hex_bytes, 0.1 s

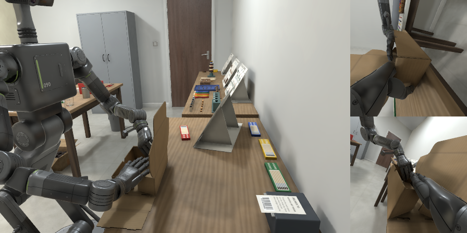R -183 520 783, 8 80 59, 44 -56 70, 28, tips 49 106 74, 26 143 97, 4 153 102, -18 145 98, -40 122 87. L -115 508 972, 60 78 -18, 19 8 98, 6, tips 16 -37 124, 21 -57 124, 4 -58 125, -13 -58 122, -28 -59 110. Base. Camera 535, -1 31 95, 100 4 0

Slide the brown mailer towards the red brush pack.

800800800800800800B5680080080080080080080080080080080080080080080081280780F8107F5806FFF7FC81D8138008008008008008007FA7F4808800800800800800800
